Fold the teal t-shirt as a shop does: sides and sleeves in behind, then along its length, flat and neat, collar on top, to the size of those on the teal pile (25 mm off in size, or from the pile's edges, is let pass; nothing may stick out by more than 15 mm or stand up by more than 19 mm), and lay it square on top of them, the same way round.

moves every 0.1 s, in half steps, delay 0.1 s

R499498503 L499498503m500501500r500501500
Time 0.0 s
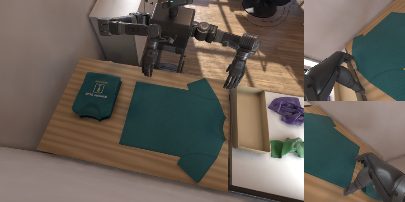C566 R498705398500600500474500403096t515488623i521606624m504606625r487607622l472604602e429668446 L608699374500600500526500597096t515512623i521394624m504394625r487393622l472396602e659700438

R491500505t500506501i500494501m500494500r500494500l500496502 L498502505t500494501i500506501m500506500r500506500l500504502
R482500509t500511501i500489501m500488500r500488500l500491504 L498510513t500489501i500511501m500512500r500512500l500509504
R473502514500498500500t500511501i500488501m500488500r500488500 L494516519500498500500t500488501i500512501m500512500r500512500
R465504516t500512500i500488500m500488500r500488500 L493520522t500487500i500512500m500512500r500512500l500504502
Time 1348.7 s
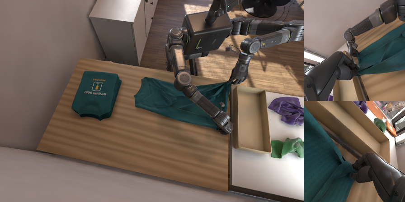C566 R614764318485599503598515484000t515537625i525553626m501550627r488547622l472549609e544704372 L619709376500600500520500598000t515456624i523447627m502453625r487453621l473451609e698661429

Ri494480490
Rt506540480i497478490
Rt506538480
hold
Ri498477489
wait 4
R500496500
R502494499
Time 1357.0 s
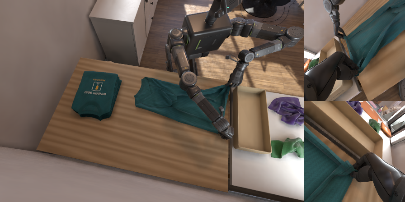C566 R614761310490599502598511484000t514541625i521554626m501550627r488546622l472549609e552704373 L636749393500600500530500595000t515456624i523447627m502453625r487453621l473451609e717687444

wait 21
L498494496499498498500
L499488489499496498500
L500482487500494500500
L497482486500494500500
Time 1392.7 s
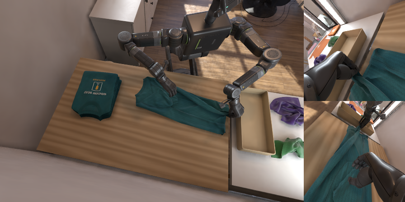C566 R527747379500600500585500448035t515522625i521572626m504572625r487572622l473574609e453697446 L630753335500600500432501574000t513453623i522452625m501449627r487453622l472451610e673689403

R469490505500516500500 L500500513500508500500t507468482
R472490506500516500500 L500500513500508500500
R473492505500516500500 L501502511501508502500
R473492505498516501500 L499502512501508502500
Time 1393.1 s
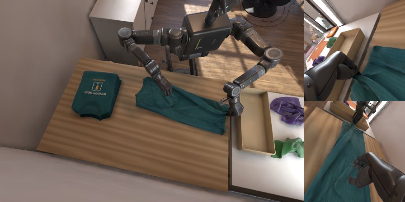C566 R520745379501600500578499438035t515522625i521572626m504572625r487572622l473574609e453697454 L629753337501600500437501578000t513452623i522453625m501449627r487453622l472451610e676689404

R475494504499514503500e501506527 L501502511500506500500
R478494505501512502500 L501502511498506501500
R480494504500512500500 L501504511500506500500
R482496505500512500500 L501504511500506500500
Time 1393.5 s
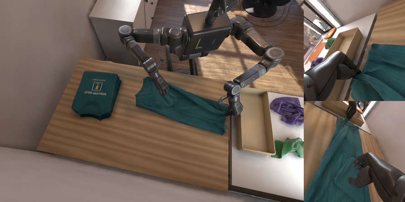C566 R515744380500600500571500430035t515522625i521572626m504572625r487572622l473574609e453697460 L629754339500600500441500581000t512452623i522453625m501449627r487453622l472451610e678689405

R484498504500510500500 L502502508500506500500
R487498505500506500500 L501500506500504500500
R493498504500504500500
hold
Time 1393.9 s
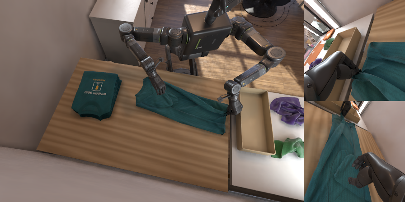C566 R511744381501600500566500425035t515522625i521572626m504572625r487572622l473574609e454697464 L629755341500600500444500583000t512452623i522453625m501449627r487453622l472451610e679690406

hold
R501502506m500499500r500499500
R499506514500502500500
R498512522497504499500
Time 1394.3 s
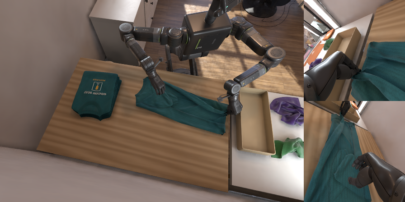C566 R510744381501600500565500424035t515522625i521572626m504572625r488572622l473574609e454697465 L629755341500600500444500583000t512452623i522453625m501449627r487453622l472451610e679690406

R497514524497504499500 L502498504
R497516524499504498500
R498520522499506498500
R498522522497506499500
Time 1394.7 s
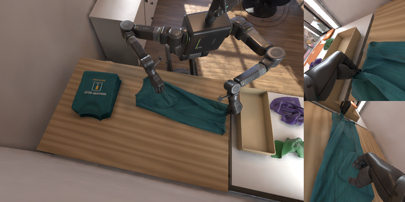C566 R509747386502600499563498422035t515522625i521572626m504571625r488572622l473574609e455697472 L629755341500600500444500583000t512452623i522453625m501449627r487453622l472451610e679690406

R499524519498506501500e507504526
R500524513499506498500
R499526507499506498500
R500526504497504499500
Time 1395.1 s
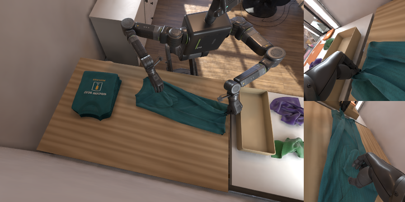C566 R509753389502600498559497419035t515522625i521572626m504571625r488572622l473574609e457697477 L629755341500600500444500583000t512452623i522453625m501449627r487453622l472451610e679690406

R501526502497504499500
R503524501
R503522501500502500500
R501518502500502500500
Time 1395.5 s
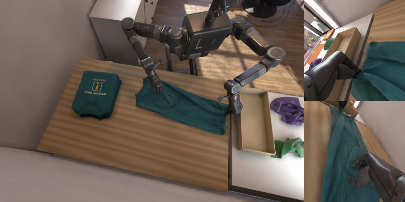C566 R509759390503600496557495418035t515522625i521572626m504571625r488572622l473574609e457697478 L629755341500600500444500583000t512452623i522453625m501449627r487453622l472451610e679690406

R501516502
R503508501497502499500
hold
R501498502
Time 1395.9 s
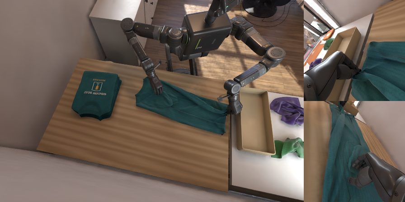C566 R509763390504600496556495417035t515522625i521572626m504571625r488572622l473574609e457696477 L629755341500600500444500583000t512452623i522453625m501449627r487453622l472451610e679690406

hold
hold
hold
R504498498t500504500i500497500m500498500r500497500l500497500
R504498495t500506500i500494500m500496500r500495500l500495500
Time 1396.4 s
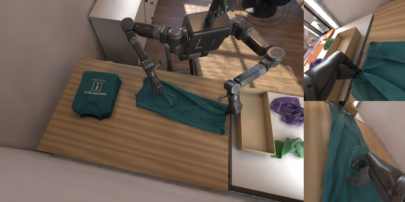C566 R509763390504600495555494417034t515522625i521572626m504571625r488571622l473574609e457696477 L629755341500600500444500583000t512452623i522453625m501449627r487453622l472451610e679690406

R504498495t500506500m500496500r500495500l500495500
R503500496t500506500i500494500m500496501r500495500l500495500
R505500497t500505500i500494500m500496501r500495500l500495500
R505498497t500505500i500494500m500495500r500495500l500495500
